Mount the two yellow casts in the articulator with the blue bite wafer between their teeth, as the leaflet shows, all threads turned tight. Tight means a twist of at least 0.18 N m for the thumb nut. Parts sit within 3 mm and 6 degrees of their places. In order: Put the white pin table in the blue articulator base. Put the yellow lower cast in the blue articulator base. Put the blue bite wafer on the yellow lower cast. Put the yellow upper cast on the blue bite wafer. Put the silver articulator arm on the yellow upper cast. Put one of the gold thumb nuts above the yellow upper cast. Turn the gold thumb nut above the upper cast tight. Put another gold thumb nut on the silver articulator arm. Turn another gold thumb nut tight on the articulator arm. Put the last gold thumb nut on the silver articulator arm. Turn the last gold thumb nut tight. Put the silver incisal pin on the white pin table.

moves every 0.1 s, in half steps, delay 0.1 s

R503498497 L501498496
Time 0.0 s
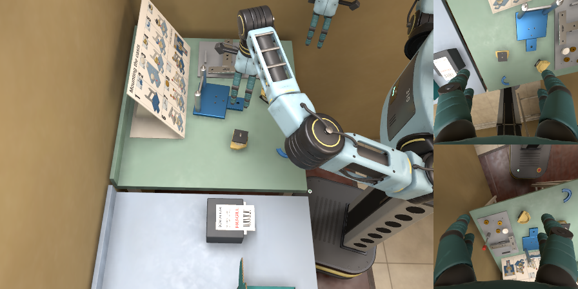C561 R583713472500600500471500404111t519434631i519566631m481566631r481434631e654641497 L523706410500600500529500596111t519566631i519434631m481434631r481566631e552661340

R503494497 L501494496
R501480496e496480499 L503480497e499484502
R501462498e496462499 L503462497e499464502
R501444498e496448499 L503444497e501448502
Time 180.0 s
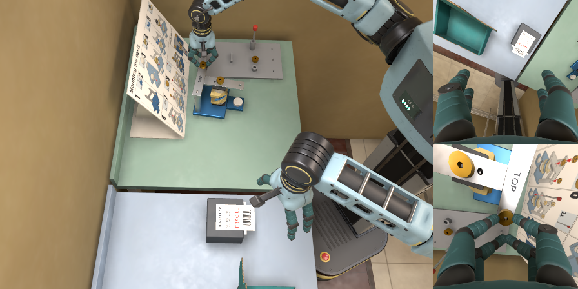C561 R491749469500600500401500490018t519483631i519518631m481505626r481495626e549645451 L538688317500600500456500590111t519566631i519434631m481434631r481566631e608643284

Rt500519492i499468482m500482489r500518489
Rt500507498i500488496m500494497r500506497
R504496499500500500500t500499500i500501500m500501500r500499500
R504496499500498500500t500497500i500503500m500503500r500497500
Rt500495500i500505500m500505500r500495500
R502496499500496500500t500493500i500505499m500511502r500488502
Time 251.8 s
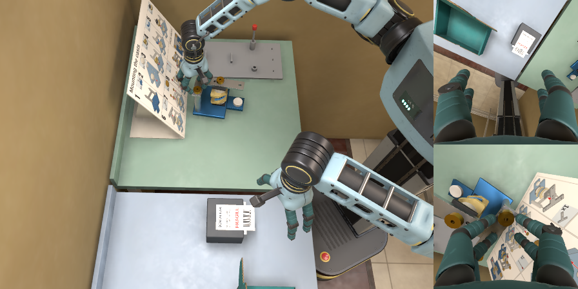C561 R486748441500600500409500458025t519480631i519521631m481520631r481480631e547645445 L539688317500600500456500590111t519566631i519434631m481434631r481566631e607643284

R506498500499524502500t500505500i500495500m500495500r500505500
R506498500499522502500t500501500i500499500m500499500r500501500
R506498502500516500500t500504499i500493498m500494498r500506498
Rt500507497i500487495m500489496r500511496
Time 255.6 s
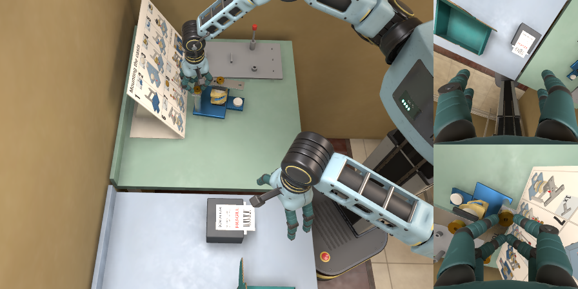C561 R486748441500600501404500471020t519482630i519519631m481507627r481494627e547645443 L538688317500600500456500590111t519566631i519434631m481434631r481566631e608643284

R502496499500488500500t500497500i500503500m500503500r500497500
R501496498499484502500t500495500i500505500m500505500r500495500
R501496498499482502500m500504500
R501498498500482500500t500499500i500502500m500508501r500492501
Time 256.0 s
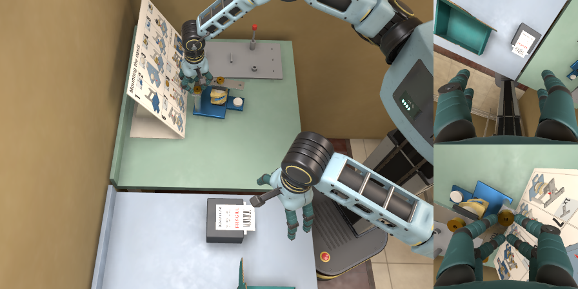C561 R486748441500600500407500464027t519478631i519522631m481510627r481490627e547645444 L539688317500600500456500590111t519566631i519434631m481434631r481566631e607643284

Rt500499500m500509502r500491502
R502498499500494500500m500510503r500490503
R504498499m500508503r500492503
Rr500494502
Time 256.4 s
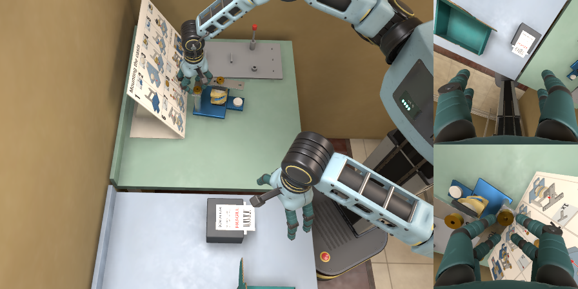C561 R486748441500600500409500458030t519477631i519524631m481519629r481481629e547645444 L538688317500600500456500590111t519566631i519434631m481434631r481566631e607643284

Rm500503501
hold
hold
R504498499500502500500t500504500i500495500m500496500r500504500
R504498499500506500500
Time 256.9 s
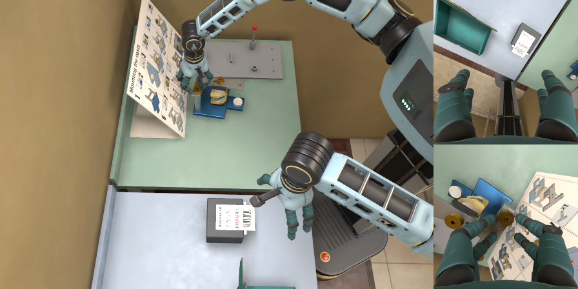C561 R486748441500600500409500458030t519477631i519524631m481523631r481477631e547645444 L539688317500600500456500590111t519566631i519434631m481434631r481566631e607643284

R506498500500516500500m500496500
R508498500500524500500t500504500i500495500m500496500r500504500
R506498500500522500500i500501500m500496500r500504500
R504498499500514500500t500501500m500496500
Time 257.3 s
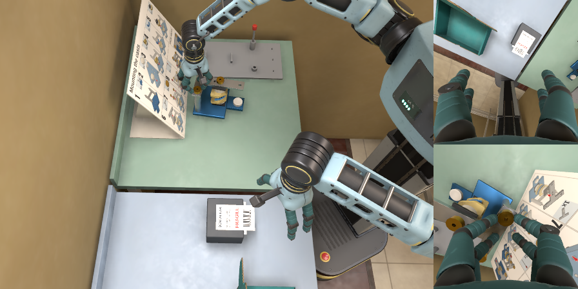C561 R486748441500600500406500467022t519481631i519520631m481518631r481482631e547645444 L538688317500600500456500590111t519566631i519434631m481434631r481566631e607643284

Rt500501500i500496499m500498500
Rt500505499i500489497m500493498r500507498
Rt500509497i500483494m500488495r500512495
Rt500511496i500483494m500487494r500513494
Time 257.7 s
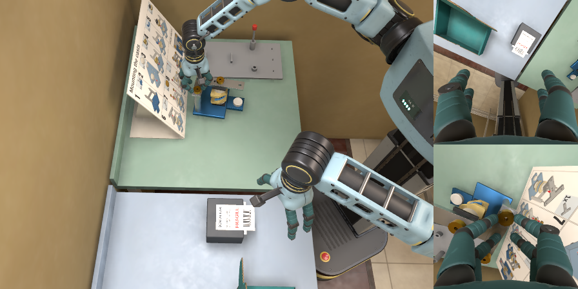C561 R486748441500600500404500471021t519482631i519519631m481513630r481486630e547645443 L539688317500600500456500590111t519566631i519434631m481434631r481566631e607643284

R504496499t500512496i500482494m500489496r500511496
Ri500483494r500506498
Rm500495498
hold
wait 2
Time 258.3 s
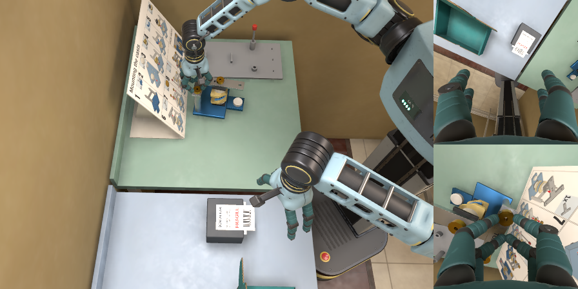C561 R486748442500600500404500471019t519483631i519518631m481506627r481493627e547645443 L538688317500600500456500590111t519566631i519434631m481434631r481566631e607643284

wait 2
R502496499500498500500t500506498i500491497m500497499r500503499
R502496499500496500500t500501500i500501500m500499500r500499500
R502496499500490500500t500498500i500502500m500502500r500498500e500508508
R501496498500484500500t500496500i500504500m500504500r500496500
R501496498500480500500t500493500i500506500m500512501r500490501
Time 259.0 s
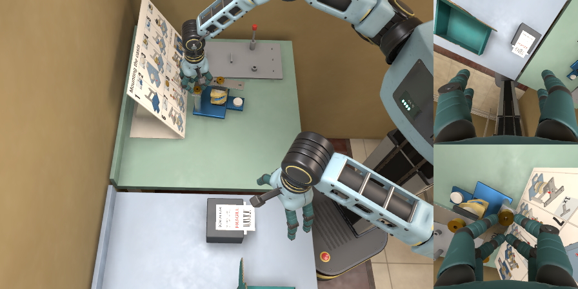C561 R486748441500600500406500467023t519481631i519520631m481507628r481492628e547645444 L539688317500600500456500590111t519566631i519434631m481434631r481566631e608643284

R501498498500480500500t500493500i500504500m500513503r500488503
Rt500498500i500502500m500512503r500489503
Rm500508502r500492502
Rm500505501r500495501
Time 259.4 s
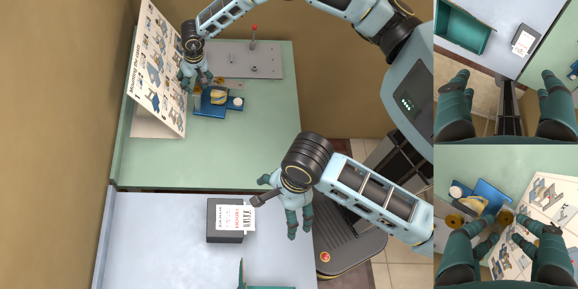C561 R486748441500600500409500458033t519475631i519524631m481520631r481480630e547646445 L538688317500600500456500590111t519566631i519434631m481434631r481566631e607643284

hold
Rm500502500
hold
Rr500499500
Rt500505500i500494500m500496500r500504500
R504498499500502500500
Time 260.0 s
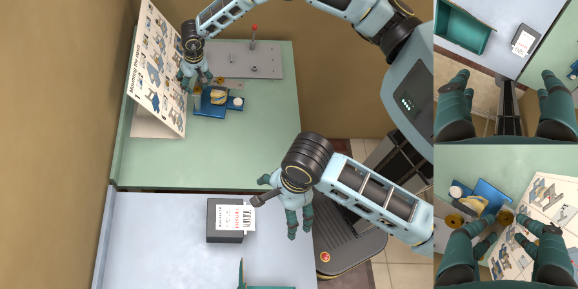C561 R486748441500600500409500458030t519477631i519524631m481523631r481477631e547646445 L539688317500600500456500590111t519566631i519434631m481434631r481566631e607643284

R504498499500506500500t500505500
R506500500500516500500t500505500i500494500m500496500r500504500
R508498500499522502500t500501500i500499499m500496500r500504500
R506498500499520502500t500500499m500496500r500504500
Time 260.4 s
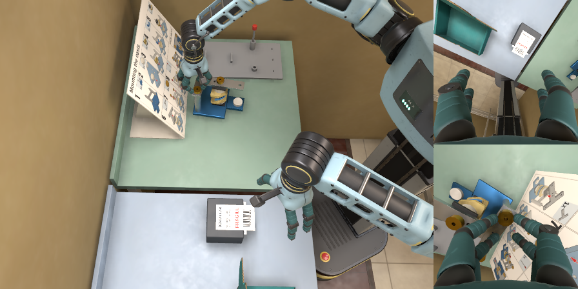C561 R486748441500600500407500464022t519481631i519519632m481518631r481482631e547645445 L539688317500600500456500590111t519566631i519434631m481434631r481566631e607643284

Rt500503499i500494498m500498499r500502499
Rt500507498i500487496m500493497r500507497
Rt500511497i500482494m500488495r500512495
Rt500512496i500482494m500487495r500513495
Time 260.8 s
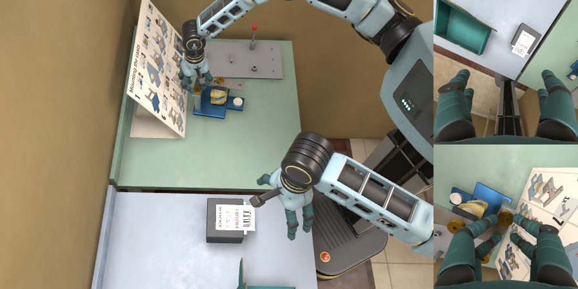C561 R486748441500600500405500469020t519482631i519518631m481512629r481489629e547645445 L538688317500600500456500590111t519566631i519434631m481434631r481566631e607643284

hold
Rm500496498r500504498
Rt500509497i500487495m500497499r500503499
R504498499500498500500t500503500i500496499m500499500r500501500
R504498499500494500500t500499500i500501500m500501500r500499500
R502498499500488500500t500497500i500503500m500503500r500497500
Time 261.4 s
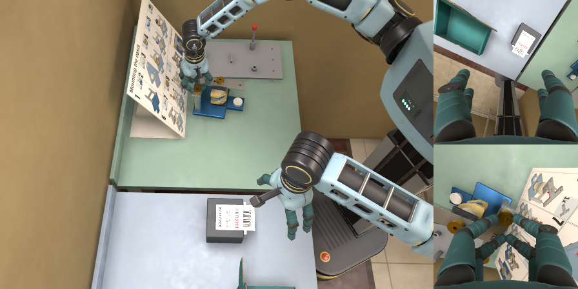C561 R486748441500600500405500469020t519482631i519518631m481507627r481493627e547645445 L539688317500600500456500590111t519566631i519434631m481434631r481566631e607643284

R501498498500484500500t500495500i500505500m500505500r500495500
R501498498500482500500t500494499i500505499m500511502r500489502
R501498498500482500500t500497500i500503500m500512503r500488503
Rm500511503r500489503
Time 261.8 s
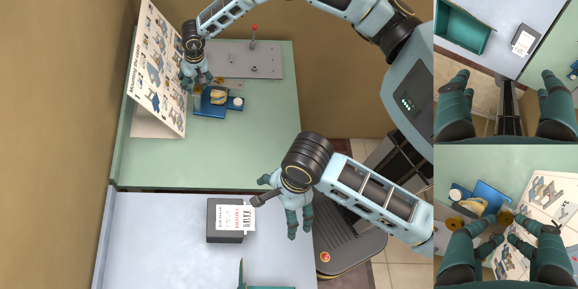C561 R486748441500600500408500460031t519476631i519523631m481514628r481487628e547646445 L538688317500600500456500590111t519566631i519434631m481434631r481566631e607643284

Rr500492502
Rm500505501
Rm500503501r500497501
hold
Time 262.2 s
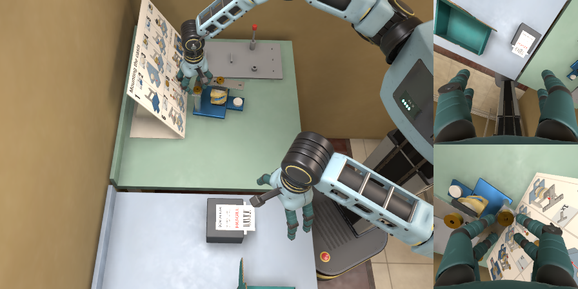C561 R486748441500600500410500456032t519476631i519524631m481522630r481478630e547646445 L539688317500600500456500590111t519566631i519434631m481434631r481566631e607643284

hold
R504496499500502500500t500505500i500494500m500496500r500504500
R504496499500506500500
R506496500502516501500t500505500m500495500r500505500
R508498500502524501500t500505500i500494500m500495500r500505500
R508498500500522500500t501500500i500499499m500496500r500504500
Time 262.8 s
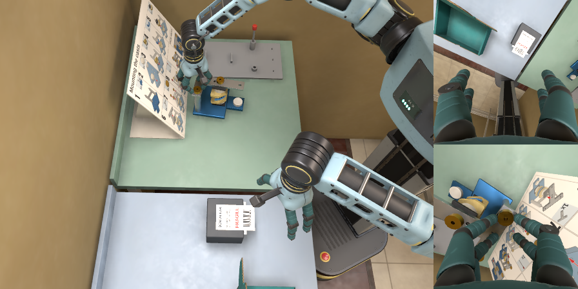C561 R486748441500600500408500462023t519480631i519520632m481519631r481481631e547645445 L539688317500600500456500590111t519566631i519434631m481434631r481566631e607643284

Rt500501500i500498499m500499500r500501500
Rt500505498i500491497m500495498r500505498
Rt500509497i500485495m500489496r500511496
Rt500511496i500481493m500486494r500514494
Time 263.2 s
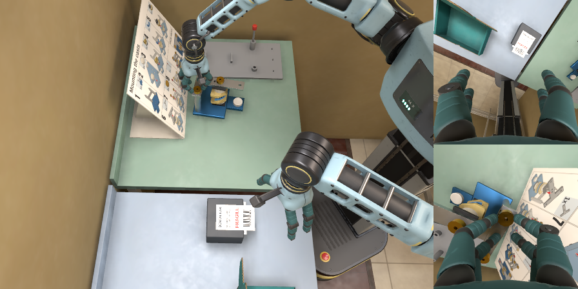C561 R486748441500600500405500469021t519482631i519519631m481516630r481485630e547645444 L538688317500600500456500590111t519566631i519434631m481434631r481566631e607643284

hold
Rt500511496i500481493m500493497r500507497
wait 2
Rt500506498i500491497m500498499r500502499
R502496499500496500500t500499500i500501500m500500499r500500499
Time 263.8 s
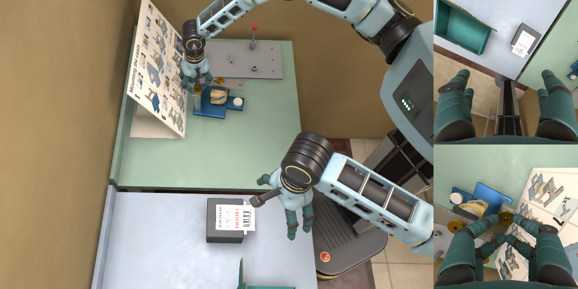C561 R486748441500600500405500469019t519482631i519518631m481506627r481494627e547645445 L538688317500600500456500590111t519566631i519434631m481434631r481566631e608643284

R502496499500488500500t500498500i500502500m500502500r500498500
R501496498500482500500t500496500i500504500m500504500r500496500
R501498498500480500500t500495500i500505500m500509502r500490502
R501498498500482500500t500495500m500512503r500488503
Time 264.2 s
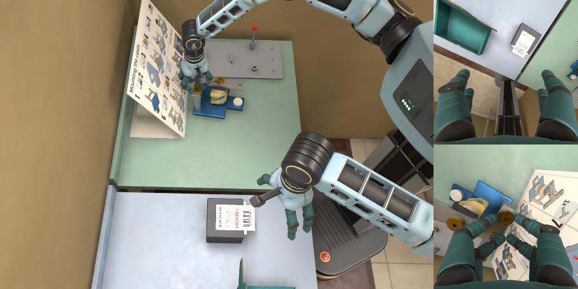C561 R486748441500600500408500461027t519478631i519522631m481510627r481490627e547645445 L539688317500600500456500590111t519566631i519434631m481434631r481566631e607643284

R502498499500488500500t500498500i500502499m500511503r500488503
R502498499m500509503r500492503
Rr500495502
Rm500504501r500497501
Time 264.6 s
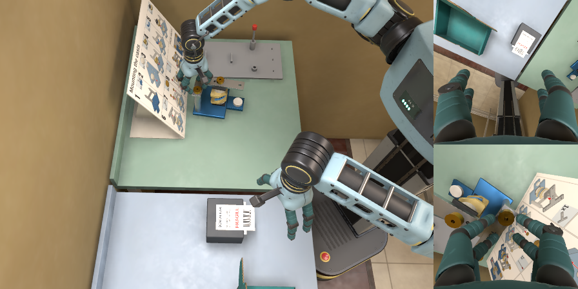C561 R486748441500600500410500456031t519476631i519524631m481521630r481479631e547646445 L539688317500600500456500590111t519566631i519434631m481434631r481566631e607643284

hold
Rr500498500
hold
Rt500504500i500495500m500496500r500504500
R504496499501502502500i500491500
R504496499501506502500t500504500m500496500
R506498500500516500500t500504500i500496500m500496500r500504500
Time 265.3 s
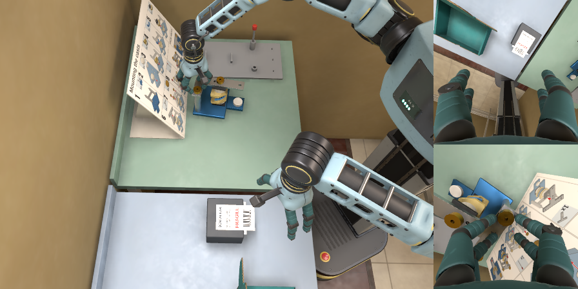C561 R486748441500600500410500456025t519479631i519521630m481521631r481479631e547646445 L539688317500600500456500590111t519566631i519434631m481434631r481566631e607643284

R508498500500524500500t500499500i500502500m500496500r500504500
R508498500500522500500t500499500m500496500r500504500
R506498500500514500500t500502499i500496499m500498499r500502499
Rt500507498i500489497m500493497r500507497
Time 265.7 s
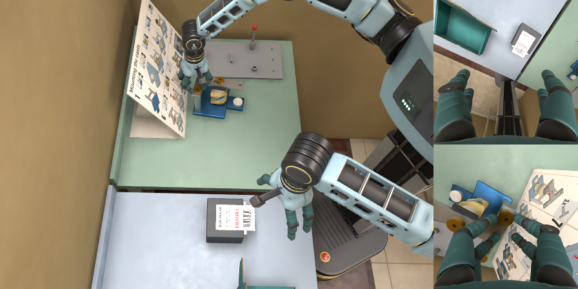C561 R486748441500600500405500468025t519479631i519521631m481517631r481484631e547645444 L539688317500600500456500590111t519566631i519434631m481434631r481566631e607643284

Rt500511497i500483494m500488495r500512495
Rt500510497i500482494m500487495r500513495
Rt500510497
Rt500510497
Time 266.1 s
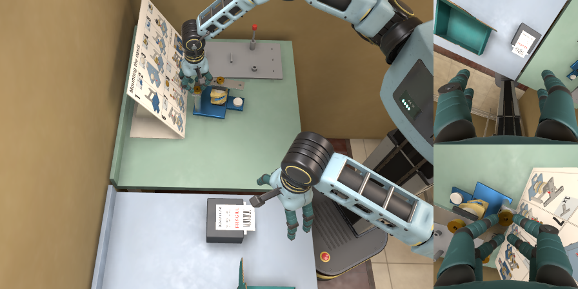C561 R486748441500600500405500469019t519482630i519518631m481507627r481493627e547645444 L538688317500600500456500590111t519566631i519434631m481434631r481566631e607643284

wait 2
Rt500505498i500491497m500498499r500502499
R504498499500496500500t500499500i500499500m500501500r500500499
R502498499500490500500t500498500i500502500m500502500r500498500
R502498499500482500500t500496500i500504500m500504500r500496500
R501498498500480500500t500496500i500504500m500504501r500495501
